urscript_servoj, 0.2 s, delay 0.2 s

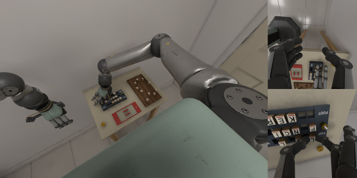R joints 82 24 -105 94 -58 -12 67, 537 -42 850, 13 20 -97, -1 98 20, 10, tips 0 -15 144, 23 83 143, 0 13 146, -23 83 143. L joints 103 40 -115 114 -71 2 -18, 471 200 949, 0 0 -100, 100 0 0, 52, tips 0 35 145, 23 -34 147, 0 -34 147, -23 -34 147. Torso joints 785. Base. Head -31 56. Camera 116 -37 1500, 48 -29 -83, -52 -85 0
servoj([1.4283, 0.4238, -1.8408, 1.6355, -1.0121, -0.2040, 1.1621]) # right
rq_move(234) # right
set_thumb([0.000, -0.015, 0.144]) # right
set_index([0.023, 0.083, 0.143]) # right
set_middle([0.000, 0.013, 0.146]) # right
set_ring([-0.023, 0.083, 0.143]) # right
servoj([1.7983, 0.7068, -2.0072, 1.9910, -1.2399, 0.0424, -0.3215]) # left
rq_move(150) # left
set_thumb([0.000, 0.035, 0.145]) # left
set_index([0.023, -0.034, 0.147]) # left
set_middle([0.000, -0.034, 0.147]) # left
set_ring([-0.023, -0.034, 0.147]) # left
set_torso([0.785])
set_base([0.000, 0.000, 0.0000])
set_head([-0.5478, 0.9725])

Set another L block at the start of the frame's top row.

servoj([1.4543, 0.2393, -1.8569, 1.4021, -1.1913, -0.0471, 1.1673]) # right
rq_move(255) # right
set_thumb([0.000, -0.004, 0.140]) # right
set_middle([0.000, -0.003, 0.139]) # right
set_ring([-0.023, 0.088, 0.140]) # right
servoj([1.7987, 0.7058, -2.0067, 1.9925, -1.2407, 0.0422, -0.3190]) # left
rq_move(151) # left
set_index([0.023, -0.034, 0.146]) # left
set_middle([0.000, -0.034, 0.146]) # left
set_ring([-0.023, -0.034, 0.146]) # left
set_base([0.000, 0.000, 0.0002])
